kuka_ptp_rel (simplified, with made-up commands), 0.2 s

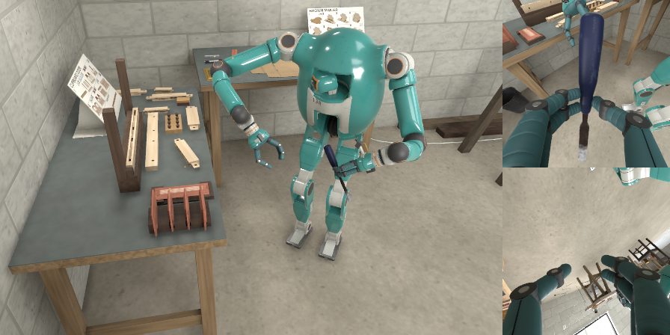R joints 63 63 -62 102 107 -48 -109, 452 -104 816, -1 67 -74, -81 43 40, 43, tips 0 -31 146, 12 30 147, -12 30 146. L joints 30 30 4 101 84 -96 16, 437 157 850, 1 -81 -58, -98 10 -15, 12, tips 0 15 144, 12 -14 146, -12 -13 146. Torso joints 453. Base. Camera 1679 409 1703, -73 -37 -57, -46 89 1

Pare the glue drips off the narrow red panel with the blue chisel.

R: PTP_REL {A1 -2.31, A2 1.58, A3 3.48, A4 0.48, A5 7.45, A6 0.66, A7 4.45}
R: GRIP(43.9)
L: PTP_REL {A1 2.85, A2 -2.99, A3 0.15, A4 -2.45, A5 3.47, A6 1.65, A7 -9.19}
L: GRIP(0.0)
